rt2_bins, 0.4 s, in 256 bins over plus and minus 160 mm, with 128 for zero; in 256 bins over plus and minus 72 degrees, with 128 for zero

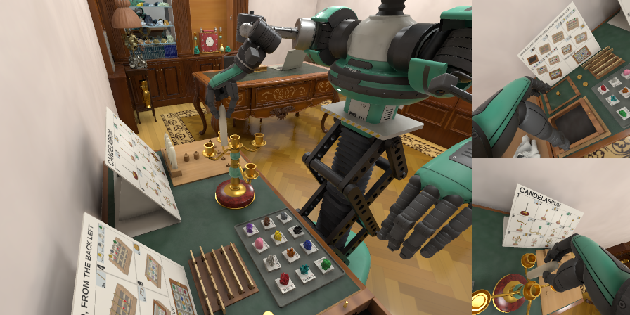R 509 -52 325, -1 -1 -100, 84 -55 0, 14, tips 15 33 124, 24 61 125, 6 62 125, -10 42 56, -22 41 51. L 395 430 314, 0 1 -100, -100 0 0, 96, tips 15 12 123, 21 -106 124, 4 -106 125, -13 -107 122, -28 -104 102. Base. Camera 734 544 579, -34 -77 -53, -91 41 0

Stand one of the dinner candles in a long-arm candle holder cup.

0 106 195 132 128 128 132 255 128 128 128 128 128 128 128 128 128 128 128 128 128 128 128 128 128 128 128 128 128 0 128 128 128 128 128 128 128 128 128 128 128 128 128 128 128 128 128 128
